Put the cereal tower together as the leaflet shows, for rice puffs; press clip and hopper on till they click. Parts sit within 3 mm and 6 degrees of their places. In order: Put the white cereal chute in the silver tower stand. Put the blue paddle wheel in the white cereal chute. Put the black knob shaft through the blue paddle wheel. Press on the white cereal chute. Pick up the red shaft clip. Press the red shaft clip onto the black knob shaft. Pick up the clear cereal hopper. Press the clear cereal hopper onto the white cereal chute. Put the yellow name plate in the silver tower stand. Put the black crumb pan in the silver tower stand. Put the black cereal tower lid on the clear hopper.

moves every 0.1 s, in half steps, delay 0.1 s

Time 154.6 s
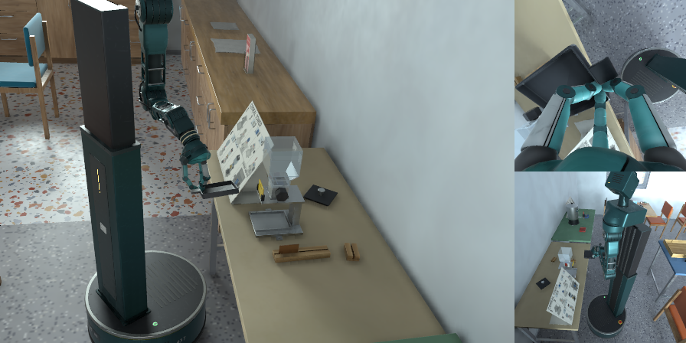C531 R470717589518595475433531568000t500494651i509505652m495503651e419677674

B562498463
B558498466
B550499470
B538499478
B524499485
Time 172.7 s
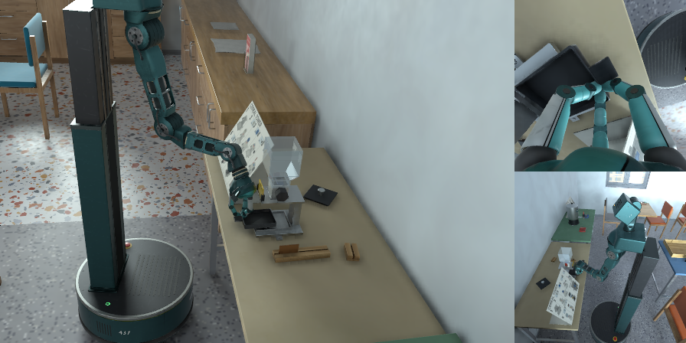C531 R505765619505600495433507574000t500494651i509505652m495503651e431699662

R499500506
R499502504502502500500
R500504502506502501500
R500506500510502502500
R500506498510502502500
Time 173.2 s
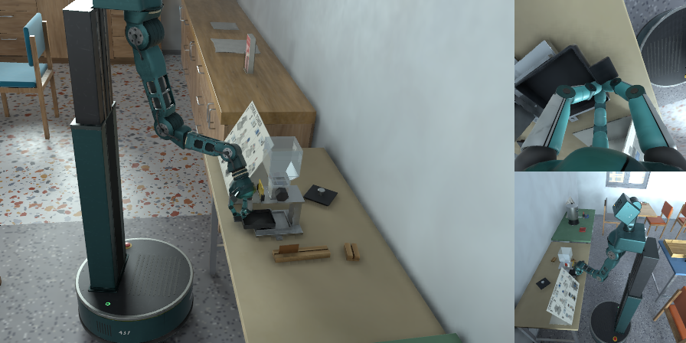C531 R505765620504600496434506575000t500494651i509505652m495503651e431699662

R499506498510502502500
R500506498
R500506498
hold
hold
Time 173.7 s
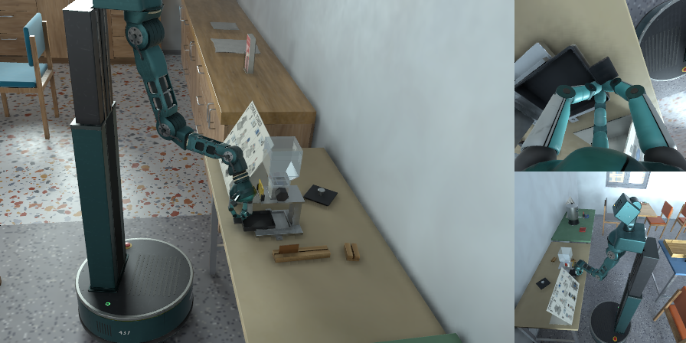C531 R505767620503600503435500576000t500494651i509505652m495503651e433698660

Ri461477460m536479461
R502502499500500498500t500522484i469482472m528484473
R506500500502500492500t500505496i487492491m510494492
R512498503503500486500t500493501i502501500m494503501
R521498505506500477500t500492502i504502501m492504502
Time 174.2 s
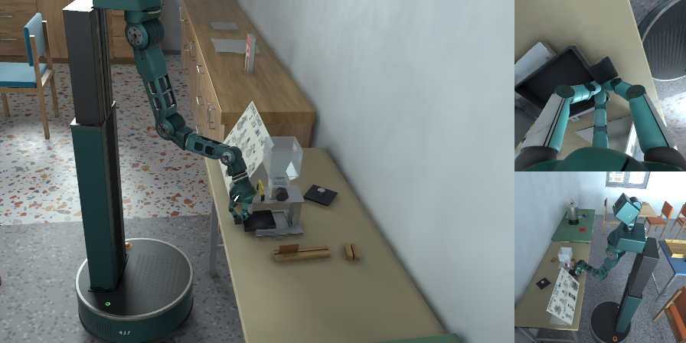C531 R506767620507600503435502576000t500493651i510506652m494503651e433699660

R530496505506500467500t500493502i504502500m492505502
R533498506508500461500t500496501i503502500m493504502
R535498507508500459500
R533500508508500461500
R527500507506500467500m497502501
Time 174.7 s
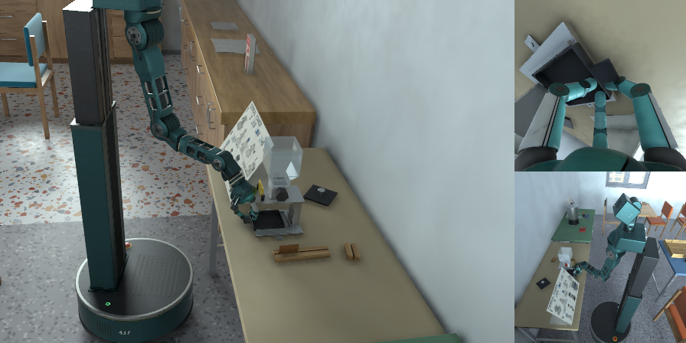C531 R515766622537593510438516577015t500485653i514508652m486508652e428700661

R519498505504500476500
R514500503502500484500
R508500502502500490500i499500500
R502498500m501499500
R500492500i498499500
